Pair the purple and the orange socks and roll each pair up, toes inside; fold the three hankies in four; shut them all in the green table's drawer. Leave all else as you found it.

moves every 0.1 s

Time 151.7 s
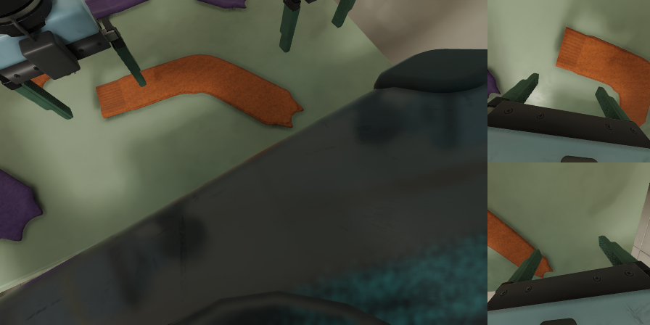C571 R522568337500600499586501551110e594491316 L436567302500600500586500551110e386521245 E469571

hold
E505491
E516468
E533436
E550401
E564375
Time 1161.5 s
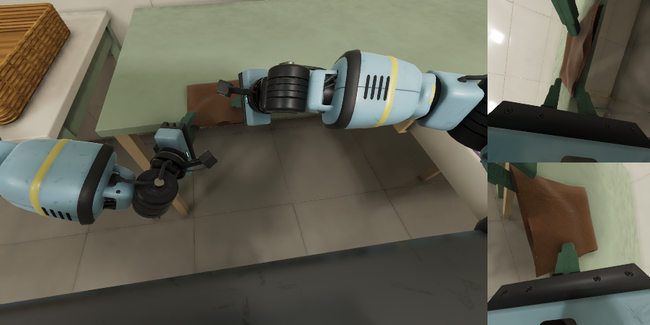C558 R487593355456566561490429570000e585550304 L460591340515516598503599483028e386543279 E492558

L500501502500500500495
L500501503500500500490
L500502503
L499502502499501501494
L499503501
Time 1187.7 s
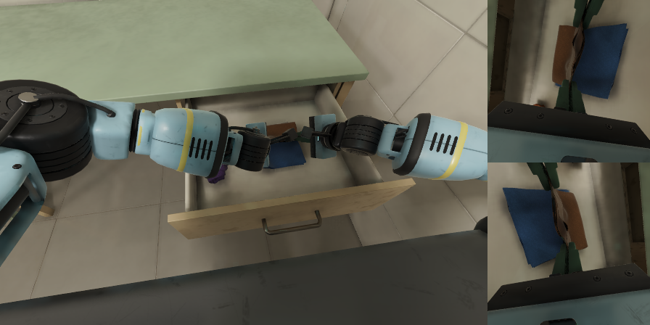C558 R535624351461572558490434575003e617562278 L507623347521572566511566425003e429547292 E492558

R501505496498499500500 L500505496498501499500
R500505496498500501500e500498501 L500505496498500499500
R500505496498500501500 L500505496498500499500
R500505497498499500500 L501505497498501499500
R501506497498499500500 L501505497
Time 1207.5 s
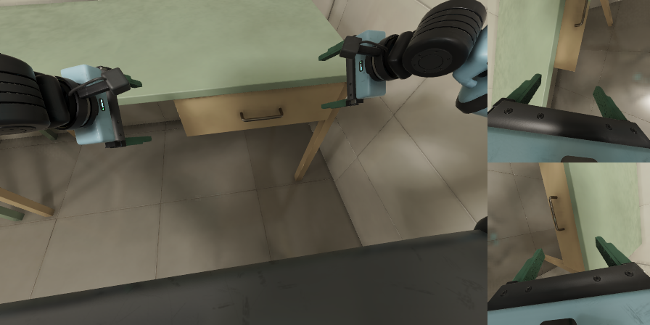C558 R540577355462573557489435575098e622543278 L438575329521573565510565424100e364517253 E492558

hold
hold
hold
hold
hold
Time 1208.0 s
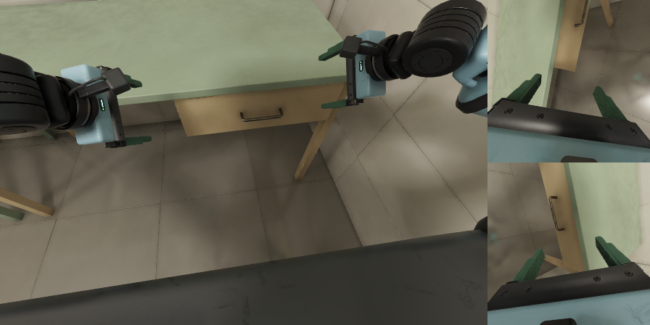C558 R540577355462573557489435575098e622543278 L438575329521573565510565424100e364517253 E492558

done
